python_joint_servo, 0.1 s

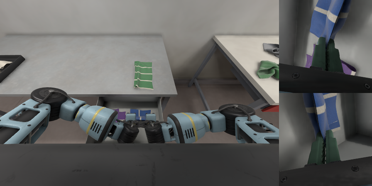R joints 80 24 -105 119 10 -89 14, 393 -54 725, 59 4 -80, 81 0 59, 4. L joints 91 17 -117 117 17 -88 26, 395 41 727, 60 -2 -80, -80 0 -60, 3. Torso joints 412. Base. Head 0 55. Camera 183 0 1308, 57 0 -82, 0 -100 0
right.servo_j([1.392, 0.422, -1.829, 2.074, 0.181, -1.556, 0.239])
right.gripper.move(0.004)
left.servo_j([1.596, 0.300, -2.036, 2.042, 0.301, -1.535, 0.461])
left.gripper.move(0.003)
torso.move(0.412)
base.move(0.000, 0.000, 0.000)
head.move(-0.001, 0.960)

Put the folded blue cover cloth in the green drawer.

right.servo_j([1.390, 0.420, -1.830, 2.070, 0.183, -1.558, 0.238])
right.gripper.move(0.000)
left.servo_j([1.595, 0.304, -2.035, 2.044, 0.306, -1.530, 0.459])
left.gripper.move(0.000)
head.move(0.000, 0.959)
